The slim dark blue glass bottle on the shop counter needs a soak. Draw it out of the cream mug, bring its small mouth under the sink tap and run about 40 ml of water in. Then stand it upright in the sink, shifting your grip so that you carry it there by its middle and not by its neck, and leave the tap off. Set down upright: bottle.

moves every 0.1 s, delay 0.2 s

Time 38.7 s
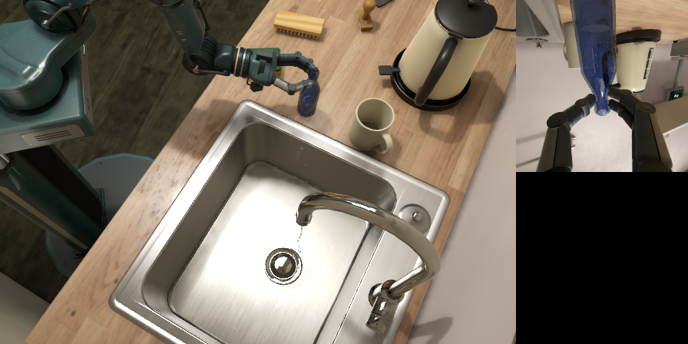C566 R531686385598514485515500599013t500486622i510513623m490513623e455624398

R500506499
R499499499500500500500
hold
hold
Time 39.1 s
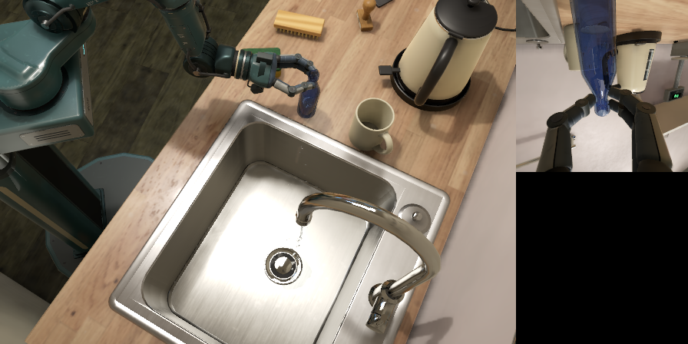C566 R531687385598513485515500599013t500486622i510513623m490512623e456626398

Ri500488495
hold
hold
hold
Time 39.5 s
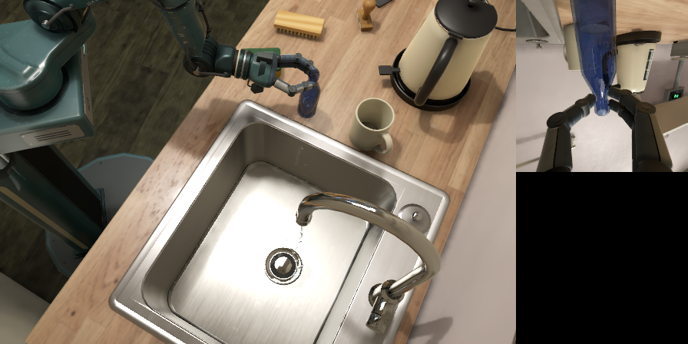C566 R531687385598514485515500599013t500486622i510513623m490512623e456625398

Rt500512495i500489496m500490496
Rt500505499i500495499m500496499
Rt500499500i500501500m500501500
Rt500498500i500502500m500502500
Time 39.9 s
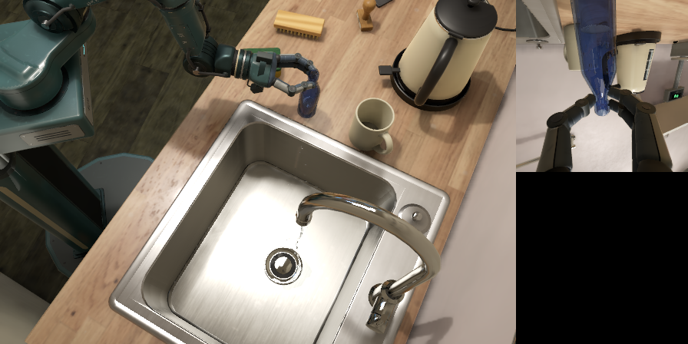C566 R531687385598514485515500599013t500486622i510513623m490512623e456625398

Rt500497500i500503500m500503500
Rt500497500i500504500m500504500
Rt500490500i500510500m500511500
Rt500483500i500518500m500519500
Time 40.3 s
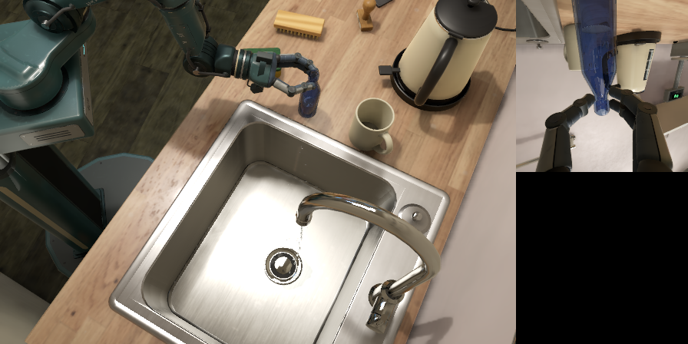C566 R531687385598514485515500599018t500483622i510516623m490514623e456625398

Rt500483500i500518500m500518500
Rm500513500
hold
hold
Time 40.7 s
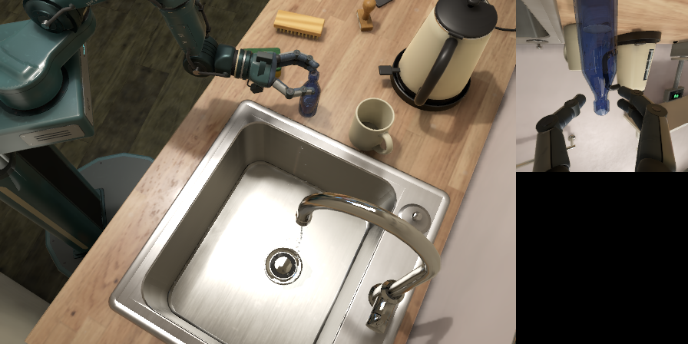C566 R531687385598514485515500599052t500466623i510533623m490532623e456625398

hold
R499501499500500502500
R499503499501500506500
R500506498502500510500
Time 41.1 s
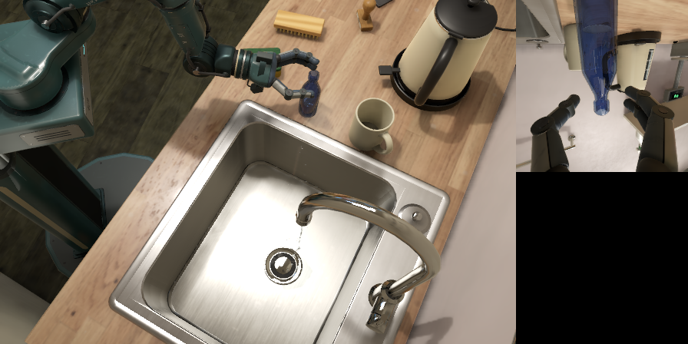C566 R531687385598514485515500599059t500463622i510537623m490536623e456625398

R501508498502500513500
R501509498502500516500
R500510499502500518500
R500511499503500518500
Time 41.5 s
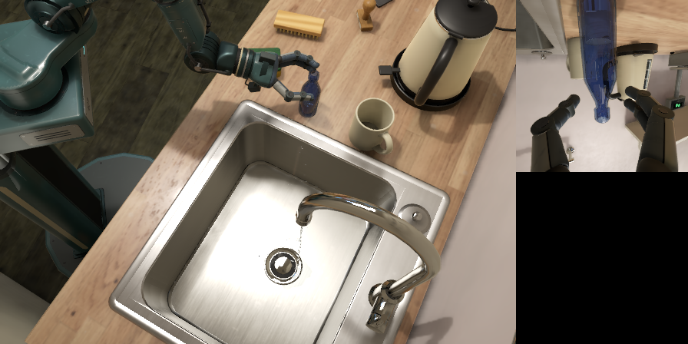C566 R531691385594530486515500599059t500463622i510537623m490536623e454621398

R501512499503500518500
R501510498502500517500
R500509499502500516500
R500507499502500512500
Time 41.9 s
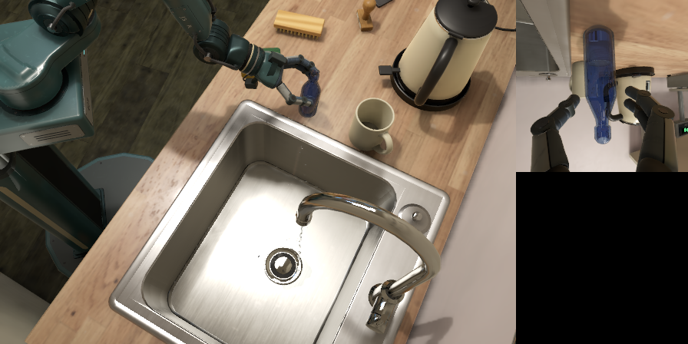C566 R531696385583554487515500599059t500463622i510537623m490536623e453617398

R500505498502500508500
R499502499501499504500
hold
R499500499500500501500
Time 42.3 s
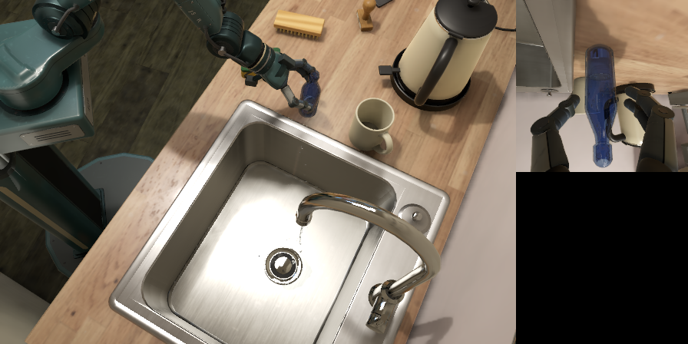C566 R531699385574566489515500599059t500463622i510537623m490536623e454616397

hold
R499499499
hold
hold
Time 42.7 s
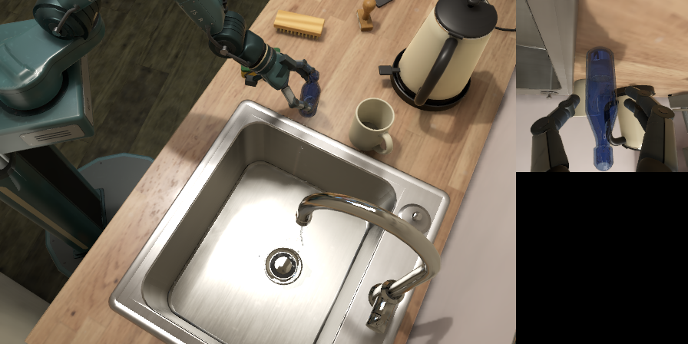C566 R531699385573567489515500599059t500463622i510537623m490536623e454616398

hold
hold
hold
hold
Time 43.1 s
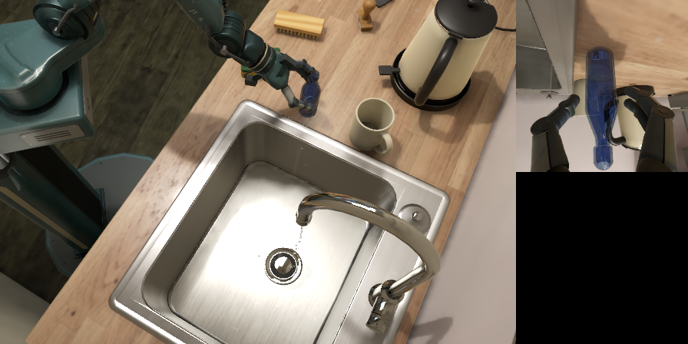C566 R531699385573567489515500599059t500463622i510537623m490536623e454616398

Rt500501500i500499500m500499500
Rt500505500i500495500m500495500
hold
Rt500505500i500495500m500495500
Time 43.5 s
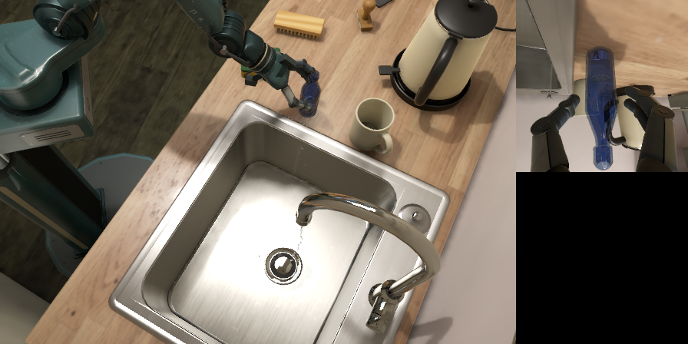C566 R531699385573567489515500599059t500463622i510537623m490536623e454616398

Rt500505500i500495500m500495500
Rt500505500i500495500m500495500
Rt500505500i500495500m500495500
Rt500505500i500495500m500495500
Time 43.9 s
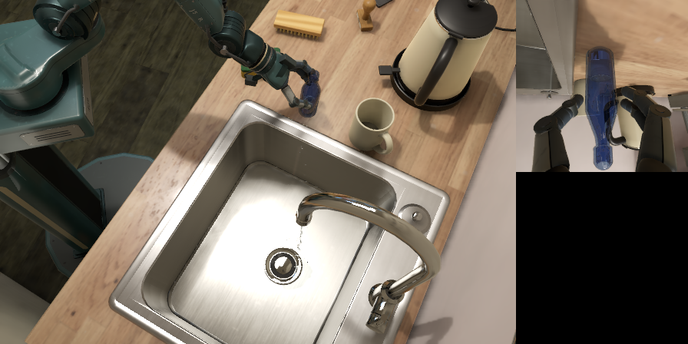C566 R531699385573567489515500599046t500470622i510530623m490530623e454616398

Rt500505500i500495500m500495500
Rt500506500i500495500m500495500
Rt500501500i500499500m500499500
Rt500507498i500495499m500495499
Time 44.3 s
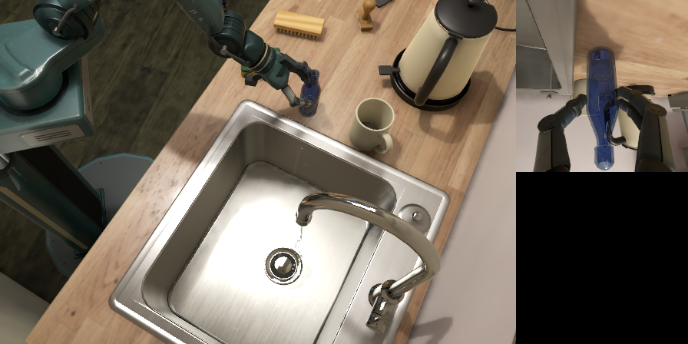C566 R531699385573567489515500599037t500474623i510525623m490526623e454616398

Rt500514495i500490497m500490497
Rt500518494i500487496m500487496
hold
Ri500487497m500487497
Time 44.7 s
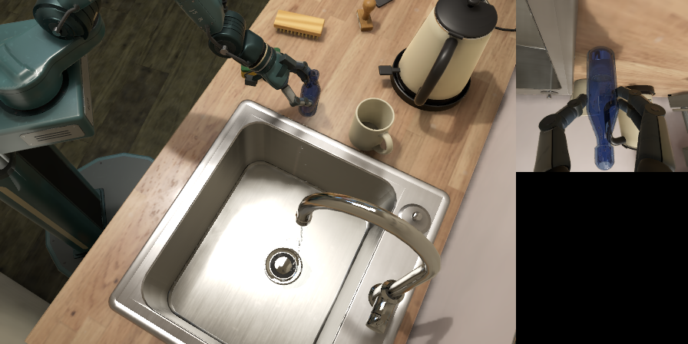C566 R531699385573567489515500599035t500476622i510525623m490525623e454616398

hold
hold
hold
R500491499
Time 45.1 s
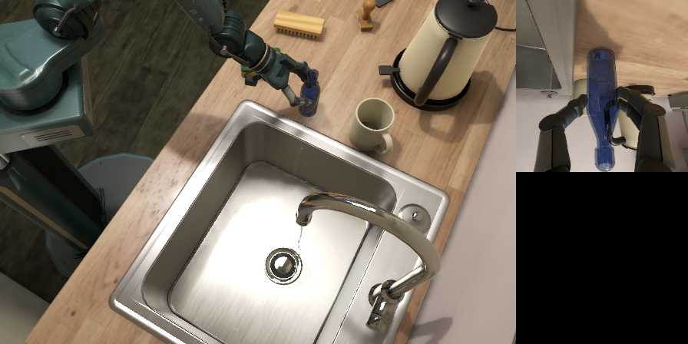C566 R531699385573567489515500599034t500476622i510524623m490524623e454616398

R500482496
R501480484500502499500
R502483469500504499500
R504489456500506500500
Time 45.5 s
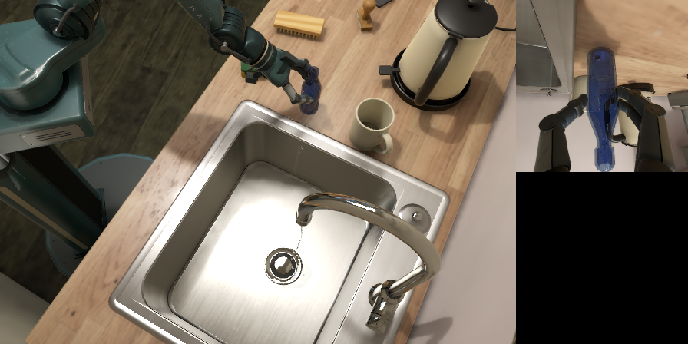C566 R532696385573567489515500599034t500476622i510524623m490524623e452614398

R505496449500507500500
R506499447501508500500
R505499447501508500500
R505498447500507500500
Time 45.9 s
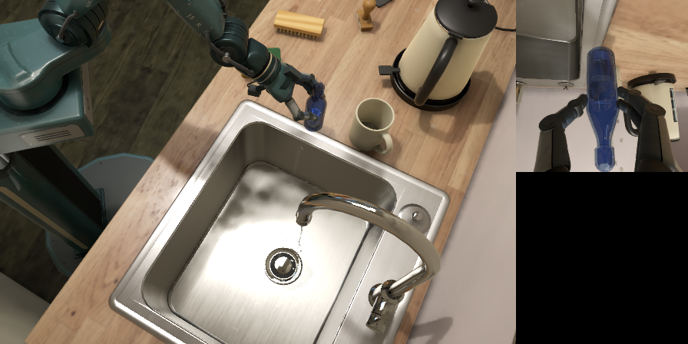C566 R533692366572567482524500597034t500476622i510524623m490524623e454613386

R505500447500507500500
R505503447500507499500
R505509449500507499500
R504521457500506500500
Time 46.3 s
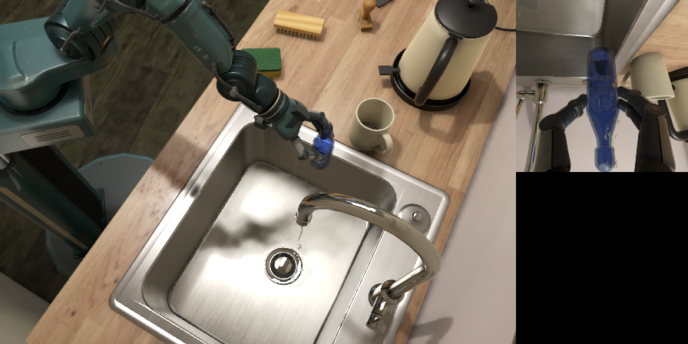C566 R535692346570567476533500594034t500476622i510524623m490524623e457614377

R503534467500505500500
R501544481
R500549492
R499551498
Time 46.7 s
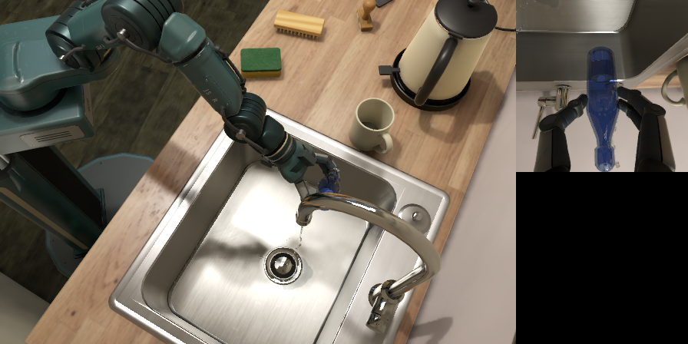C566 R537703326567567469542499591034t500476622i510524623m490524623e465626363

R498551500499501500500
R498547501
R499541501
R499530501
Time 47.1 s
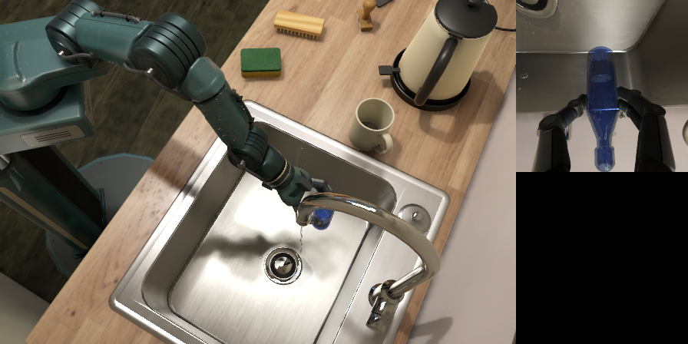C566 R538725325567567468543500590034t500476622i510524623m490524623e471642361

R499520500
R498509500
hold
hold
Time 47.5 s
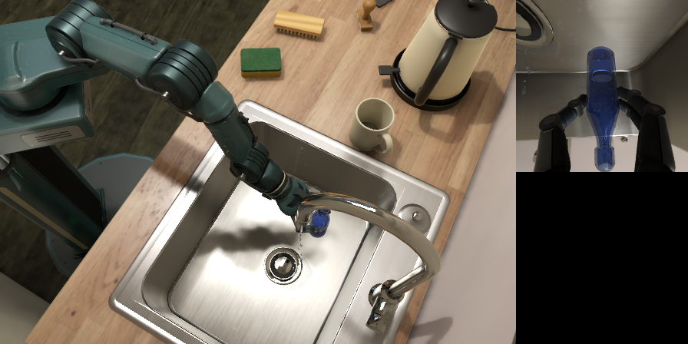C566 R538737325567567468543500590034t500476622i510524623m490524623e473651359

hold
hold
R500499501
hold
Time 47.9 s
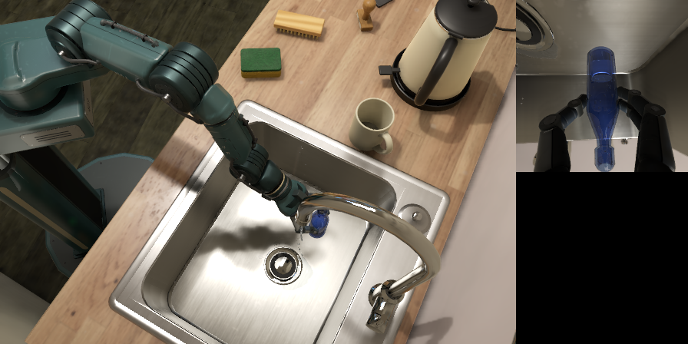C566 R537737325567567468543500590034t500476622i510524623m490524623e473651359

hold
hold
hold
hold
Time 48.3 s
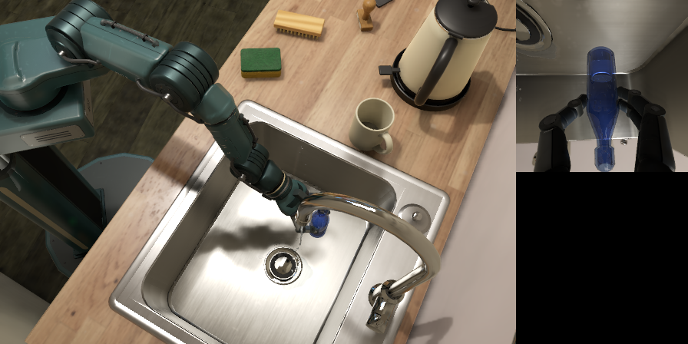C566 R538737326567567468543500590034t500476622i510524623m490524623e473651360

R499502500
R499504500
R498505500
R498505500
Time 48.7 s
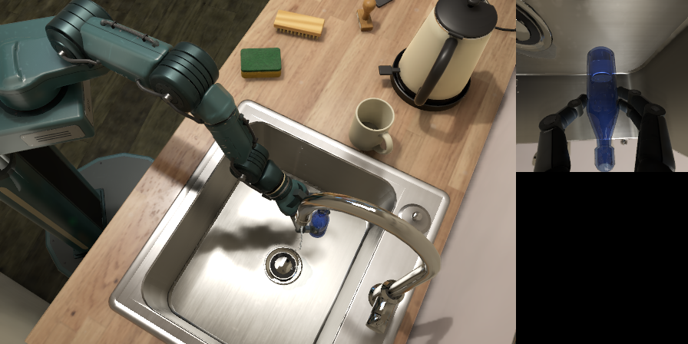C566 R538738326567567468543500590034t500476622i510524623m490524623e473651360

R499505500
R499505500
R499505500
R499504500
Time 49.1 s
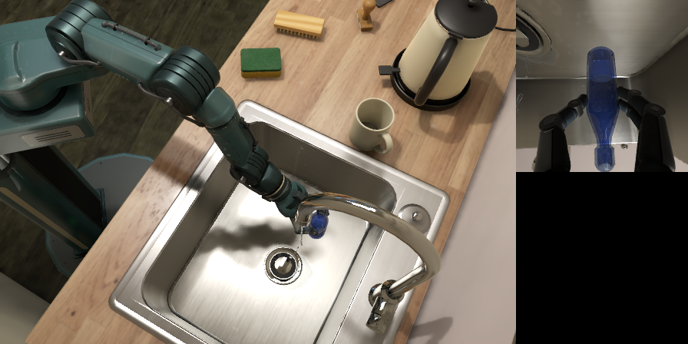C566 R538741326567567468543500590034t500476622i510524623m490524623e473654359

R499504500
R499499500
hold
hold
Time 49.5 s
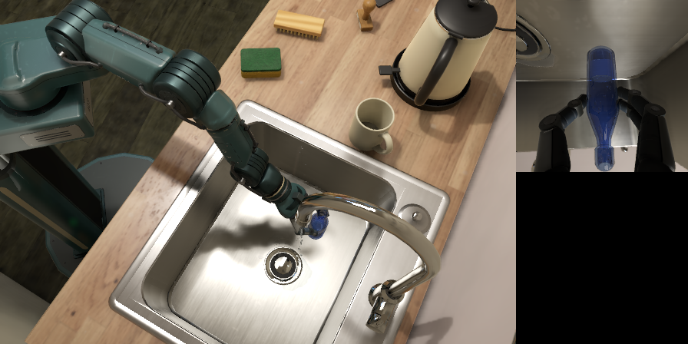C566 R538742326567567468543500590034t500476622i510524623m490524623e474655359

hold
hold
hold
hold
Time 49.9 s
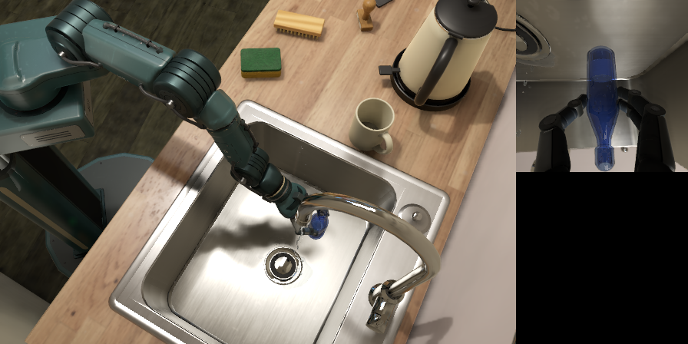C566 R538742326567567468543500590034t500476622i510524623m490524623e474655359

Rt500516495
Rt500508498i500494499m500494499
Rt500499500i500501500m500501500
Rt500498500i500502500m500502500
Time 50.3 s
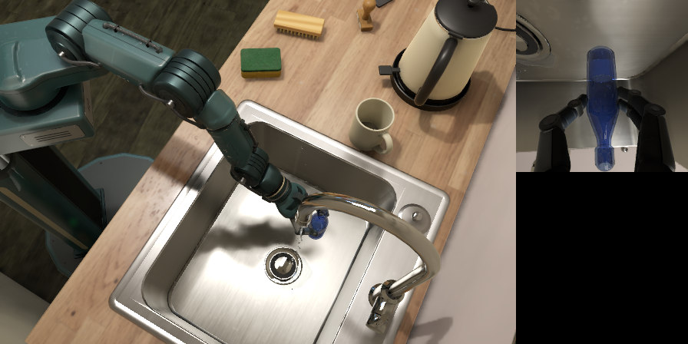C566 R538742326567567468543500590034t500476622i510524623m490524623e474655359

Rt500498500i500503500m500503500
Rt500497500i500504500m500504500
Rt500492500i500508500m500507500
Ri500506500
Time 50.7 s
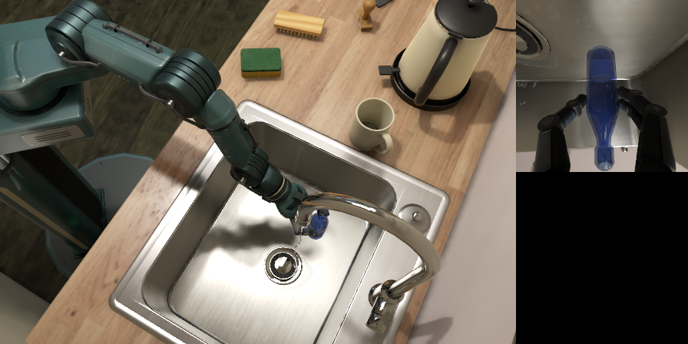C566 R538742326567567468543500590039t500473622i510527623m490527623e474655359

hold
hold
hold
R497496501
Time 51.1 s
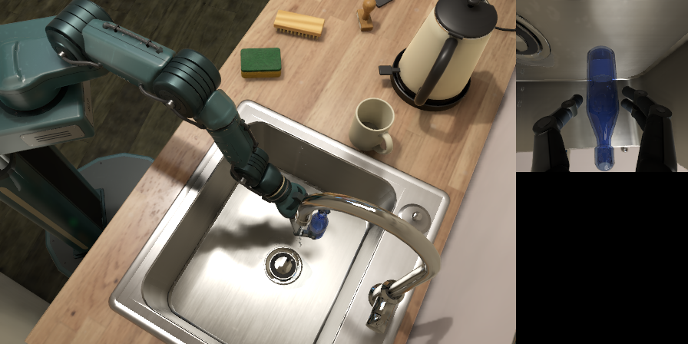C566 R538742326567567468543500590052t500467622i510533623m490533623e474655359

R493491502
R489484504
R486478506
R484474507
